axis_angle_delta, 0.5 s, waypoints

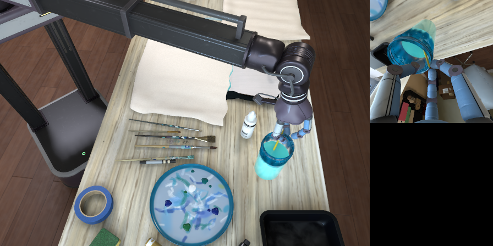R 1000 461 211, 25 10 -96, 11 99 13, 14, tips 0 -25 146, 14 -3 147, -5 5 147. Camera 1132 -1 862, -45 32 -83, 61 79 -2

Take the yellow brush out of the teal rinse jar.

position: -0.3 1.4 0.1; rotation: 0.27 -0.25 0.93 2.6; gripper: 1.6; thumb: 0.0 0.0 0.0; index: 0.2 -0.5 -0.1; middle: 0.0 0.0 0.0
